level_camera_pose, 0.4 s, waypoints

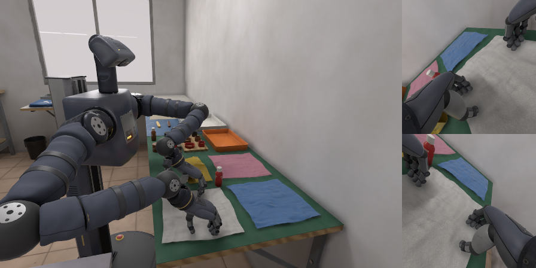R 18 506 543, 2 100 4, 96 -3 29, 42, tips 15 17 124, 21 74 125, 4 74 125, -13 75 122, -27 78 110. L -20 506 729, 2 100 -5, -100 2 -3, 40, tips 15 -18 125, 21 -72 126, 4 -75 126, -13 -74 122, -28 -77 110. Base. Camera 522, 1 33 95, 100 -3 0
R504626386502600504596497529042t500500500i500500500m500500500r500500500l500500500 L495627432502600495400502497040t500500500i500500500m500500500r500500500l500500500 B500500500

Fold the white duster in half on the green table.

R505627386502600504596497529021t500506500i500494500m500492500r500491500l500495500 L495627432502600495400502497025t500493500i500511500m500508500r500510500l500505500
